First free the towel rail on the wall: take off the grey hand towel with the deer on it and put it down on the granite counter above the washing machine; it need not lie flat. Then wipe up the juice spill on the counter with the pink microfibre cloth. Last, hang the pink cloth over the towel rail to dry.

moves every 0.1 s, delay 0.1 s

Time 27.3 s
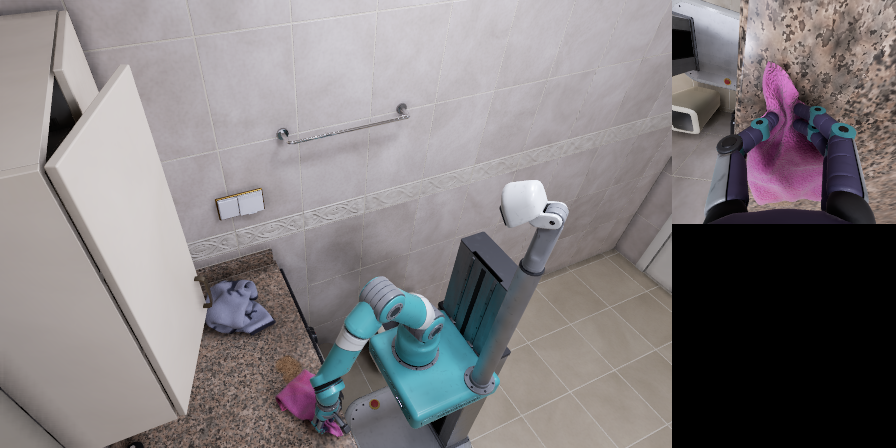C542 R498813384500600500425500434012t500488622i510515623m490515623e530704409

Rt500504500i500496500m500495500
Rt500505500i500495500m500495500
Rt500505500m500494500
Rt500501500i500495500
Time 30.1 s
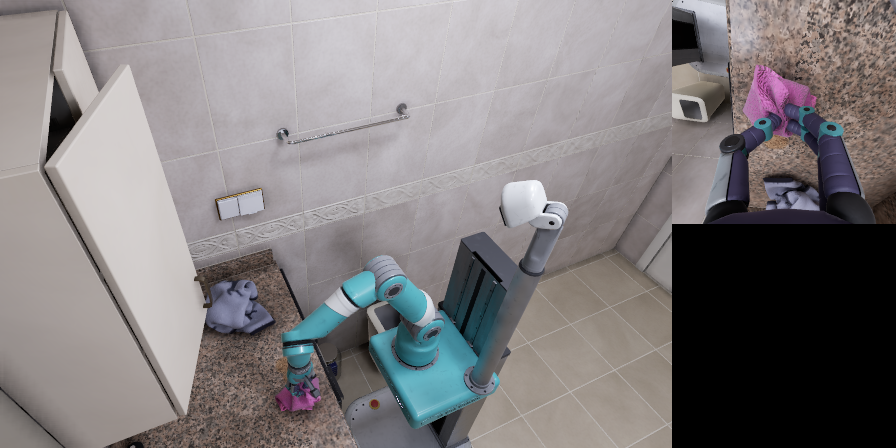C542 R477791399500600500419500442002t500491621i510506623m490508623e529701421

R487545525
R491541525
R492532524
R492522523
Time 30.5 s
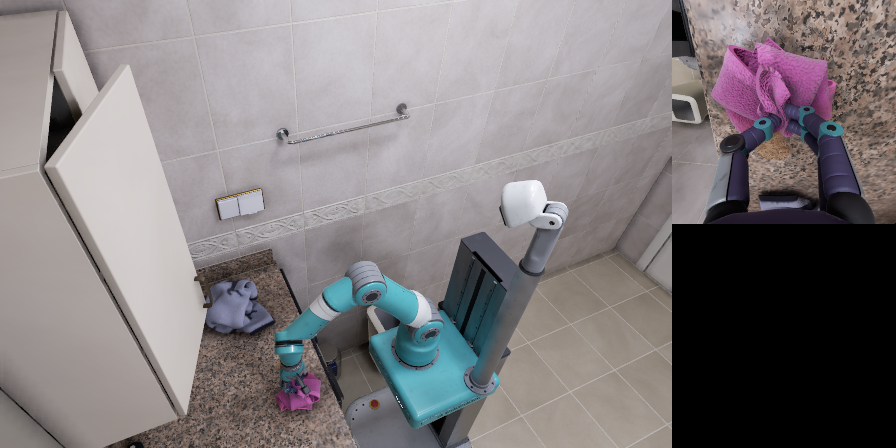C542 R473806408500600500419500442002t500491621i510506623m490508623e521706423

R493514519
R495509512
Rt500531477
hold
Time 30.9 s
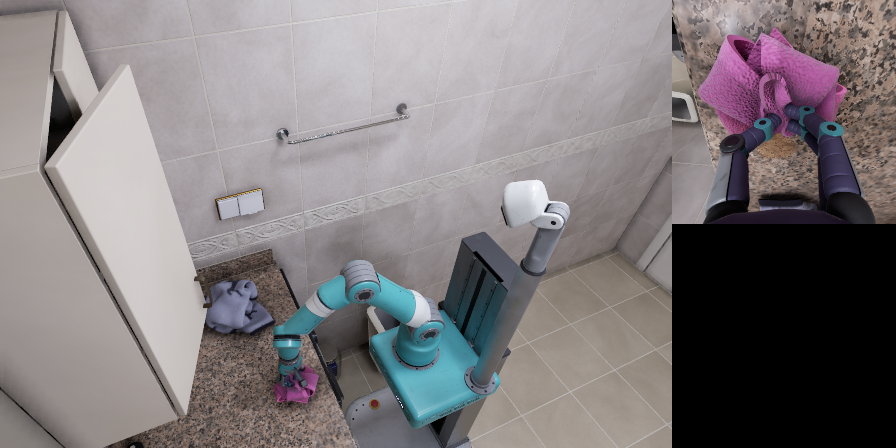C542 R471809414500600499419499442002t500491621i510506623m490508623e517708426

hold
R495507512
R490506523
R486506532
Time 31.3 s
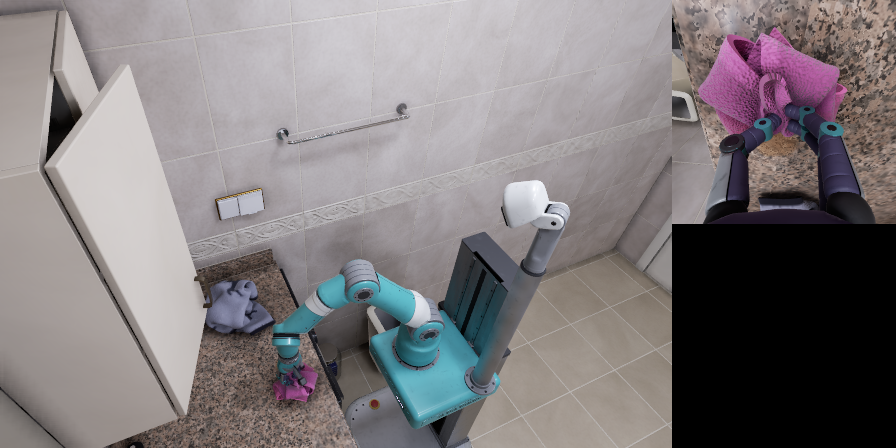C542 R470809417500600499419499442002t500491621i510506623m490508623e517708426

R484506537
R483506539
R483506540
R486505541
